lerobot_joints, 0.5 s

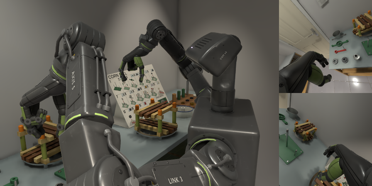R joints 127 62 -74 111 94 -108 53, 383 -287 306, -1 0 -100, 99 -10 -1, 60, tips 15 9 124, 24 84 125, 6 84 125, -10 40 66, -22 39 59. L joints 131 63 -78 110 95 -107 52, 383 293 308, 0 0 -100, -100 -10 0, 32, tips 15 -23 124, 24 -71 125, 7 -70 125, -10 -40 66, -21 -39 60. Torso joints 257. Base. Camera 21 773 545, 29 -92 -26, -96 -29 -2
{"right_j1.pos": 127.1, "right_j2.pos": 62.4, "right_j3.pos": -73.6, "right_j4.pos": 110.6, "right_j5.pos": 94.0, "right_j6.pos": -108.4, "right_j7.pos": 53.4, "right_grip.pos": 62, "right_thumb_x.pos": 15.1, "right_thumb_y.pos": 9.3, "right_thumb_z.pos": 124.4, "right_index_x.pos": 23.8, "right_index_y.pos": 84.2, "right_index_z.pos": 125.5, "right_middle_x.pos": 6.4, "right_middle_y.pos": 84.1, "right_middle_z.pos": 125.3, "right_ring_x.pos": -10.0, "right_ring_y.pos": 40.4, "right_ring_z.pos": 65.8, "right_little_x.pos": -21.6, "right_little_y.pos": 39.3, "right_little_z.pos": 59.3, "left_j1.pos": 131.0, "left_j2.pos": 63.4, "left_j3.pos": -78.3, "left_j4.pos": 110.2, "left_j5.pos": 94.9, "left_j6.pos": -106.5, "left_j7.pos": 51.5, "left_grip.pos": 33, "left_thumb_x.pos": 15.3, "left_thumb_y.pos": -23.4, "left_thumb_z.pos": 124.4, "left_index_x.pos": 24.0, "left_index_y.pos": -70.6, "left_index_z.pos": 125.2, "left_middle_x.pos": 6.5, "left_middle_y.pos": -70.0, "left_middle_z.pos": 125.3, "left_ring_x.pos": -10.1, "left_ring_y.pos": -40.4, "left_ring_z.pos": 66.2, "left_little_x.pos": -21.1, "left_little_y.pos": -38.8, "left_little_z.pos": 59.7, "t1.pos": 257.0, "forward.pos": 0.0, "left.pos": 0.0, "turn_left.pos": 0.0}

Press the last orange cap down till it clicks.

{"done": true}
